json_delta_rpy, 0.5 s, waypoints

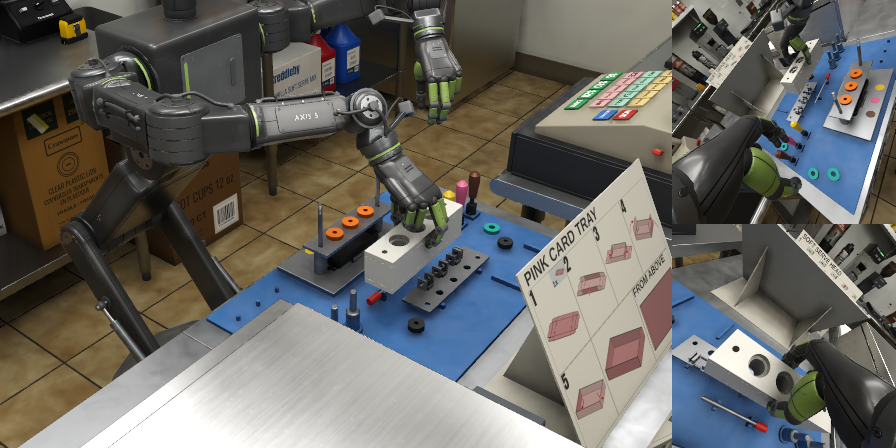R 602 -42 158, 1 0 -100, 100 -1 1, 50, tips 15 13 124, 23 78 125, 6 78 126, -10 42 56, -22 41 51. L 433 259 220, -1 -1 -100, -82 58 0, 55, tips 15 -12 125, 24 -82 125, 6 -82 125, -10 -40 66, -21 -39 60. Base. Camera 1179 -1021 908, -51 67 -55, 79 61 0

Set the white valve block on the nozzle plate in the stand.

{"right": {"position": {"x": -97.9, "y": 27.0, "z": 60.9}, "rotation": {"roll": 0.1, "pitch": 0.4, "yaw": 0.1}, "grip": 0.36, "thumb": {"thumb_x": 3.0, "thumb_y": 38.3, "thumb_z": -10.4}, "index": {"index_x": -1.8, "index_y": -19.3, "index_z": -4.0}, "middle": {"middle_x": -0.5, "middle_y": -19.2, "middle_z": -5.7}, "ring": {"ring_x": -0.5, "ring_y": 0.4, "ring_z": -0.4}, "little": {"little_x": 0.4, "little_y": -0.1, "little_z": 0.0}}, "left": {"position": {"x": -0.4, "y": 0.0, "z": 0.6}, "grip": 0.58, "thumb": {"thumb_x": -0.2, "thumb_y": -0.5, "thumb_z": 0.0}, "index": {"index_x": 0.0, "index_y": 0.6, "index_z": 0.0}, "middle": {"middle_x": 0.4, "middle_y": 0.3, "middle_z": 0.2}, "ring": {"ring_x": 0.2, "ring_y": 0.0, "ring_z": 0.1}, "little": {"little_x": 0.6, "little_y": 0.1, "little_z": -0.6}}}
